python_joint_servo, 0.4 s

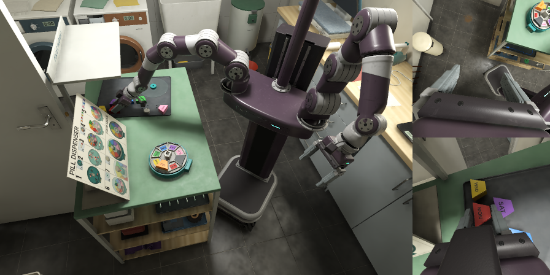R joints 65 57 32 63 -29 -18 19, 349 -728 37, 43 -57 -70, -80 -61 0, 44. L joints 32 2 -2 135 37 43 82, 350 258 308, 33 -28 -90, -64 -77 1, 94. Torso joints 795. Base. Camera 912 165 1009, -54 -30 -79, -54 84 4
right.servo_j([1.134, 0.990, 0.550, 1.098, -0.498, -0.319, 0.326])
right.gripper.move(0.044)
left.servo_j([0.556, 0.028, -0.038, 2.363, 0.650, 0.757, 1.423])
left.gripper.move(0.094)
torso.move(0.795)
base.move(0.000, 0.000, 0.000)

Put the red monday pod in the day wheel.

right.servo_j([1.130, 1.019, 0.525, 1.076, -0.516, -0.303, 0.348])
left.servo_j([0.557, 0.029, -0.038, 2.363, 0.650, 0.757, 1.423])
